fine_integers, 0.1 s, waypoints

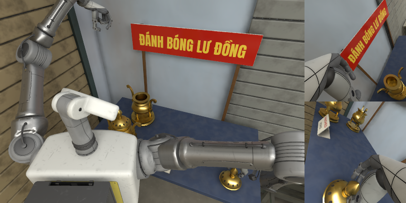R 197 -601 101, 0 0 -100, 88 47 0, 40, tips 14 23 134, 26 79 136, 7 79 135, -11 44 66. L 688 58 646, 0 0 -100, -62 79 0, 15, tips 16 -28 122, 18 -73 123, 7 -47 80, -11 -43 71. Base. Camera -305 -232 944, 78 4 -62, 2 -100 -3
19704,-60088,10070,16087,26961,5,4036,1396,2252,13411,2574,7944,13565,688,7870,13478,-1083,4397,6571,68761,5816,64607,10267,-29684,-71,1523,1603,-2849,12234,1757,-7261,12328,695,-4723,8003,-1064,-4327,7135,0,0,0

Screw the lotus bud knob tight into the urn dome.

19833,-60125,10046,7686,30417,22,3956,1422,2309,13409,2574,7844,13565,685,7899,13475,-1081,4330,7141,68820,5797,64590,10066,-29764,-13,1588,1627,-2871,12207,1758,-7339,12301,693,-4733,8023,-1066,-4326,7145,72,57,2
